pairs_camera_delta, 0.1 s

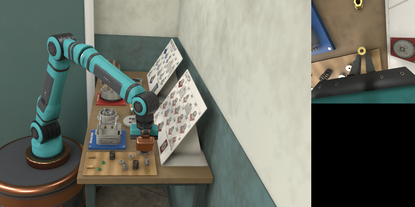R -53 201 1331, -7 90 43, 99 3 10, 14. Camera 776, 7 -90 -44

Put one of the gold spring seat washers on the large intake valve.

position x=+0 y=-2 z=+1 rotation rx=+0.2 ry=-0.2 rz=+0.1
